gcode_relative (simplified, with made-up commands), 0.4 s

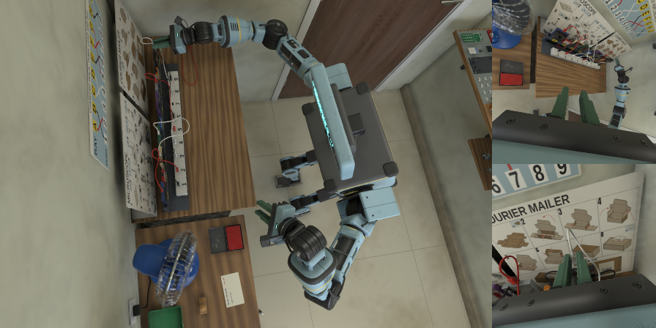R 708 -591 209, 95 -10 -29, -10 -100 0, 11. L 477 186 429, 36 -63 -69, -25 -78 58, 22. Base. Camera 669 304 1436, -17 -25 -95, -97 22 11

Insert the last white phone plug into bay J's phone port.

T1 G91 G1 X0.2 Y1.0 Z-2.5 A0.0 B-0.2 C0.0 S0.0
